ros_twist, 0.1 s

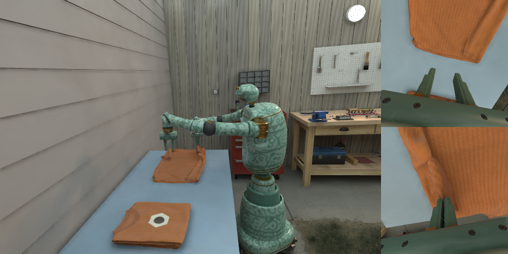R 524 -225 108, -1 0 -100, 100 2 -1, 3. L 660 244 246, 0 1 -100, -100 0 0, 38. Base. Camera 317 1478 723, 15 -96 -25, -99 -13 -7

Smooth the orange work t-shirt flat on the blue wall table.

right_twist: {linear: {x: 0.080, y: -0.002, z: -0.071}, angular: {x: -0.04, y: 0.02, z: 0.00}}
right_gripper: {position: 0.000}
left_twist: {linear: {x: 0.000, y: 0.000, z: 0.000}, angular: {x: 0.00, y: 0.00, z: 0.00}}
left_gripper: {position: 0.038}
cmd_vel: {linear: {x: 0.000, y: 0.000}, angular: {z: 0.00}}
